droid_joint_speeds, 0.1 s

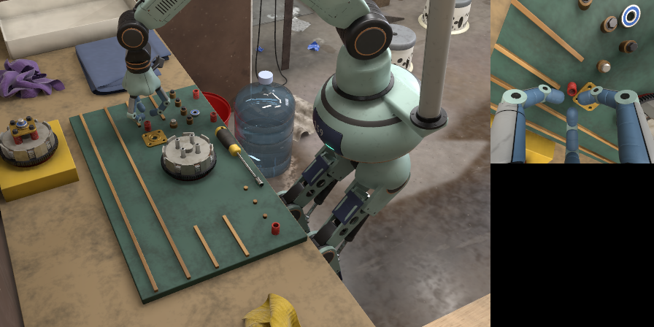R joints 17 34 88 4 49 -118, 507 -166 64, 0 0 -100, -15 99 0, 21, tips 0 -22 131, 15 9 131, -15 9 131. Torso joints 228. Base. Camera 785 989 940, -33 -67 -67, -90 44 0

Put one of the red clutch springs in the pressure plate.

[0.00, 0.00, 0.00, 0.00, 0.00, 0.00, 0.81, 0.000, 0.000, 0.000, 0.000, 0.000, 0.000, 0.000, 0.000, 0.000, 0.000, 0.000, 0.000, 0.00]
